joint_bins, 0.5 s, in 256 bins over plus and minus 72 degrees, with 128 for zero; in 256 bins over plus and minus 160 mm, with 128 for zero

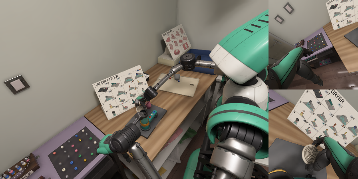R joints 100 16 -102 87 52 -80 101, 591 6 79, 1 4 -100, 93 -36 0, 75, tips 15 2 125, 24 91 126, 7 92 125, -10 43 56, -22 42 51. L joints 22 61 29 118 67 -101 12, 445 429 278, 0 0 -100, -100 0 0, 96, tips 15 12 123, 21 -106 124, 4 -106 125, -13 -107 122, -28 -104 102. Torso joints 186. Base. Camera 164 602 799, 49 -64 -59, -84 -52 -15

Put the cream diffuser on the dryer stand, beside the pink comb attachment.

126 127 127 127 126 129 129 159 128 128 128 128 128 128 128 128 128 128 128 128 128 128 128 128 128 128 128 128 128 128 255 128 128 128 128 128 128 128 128 128 128 128 128 128 128 128 128 128 128 128
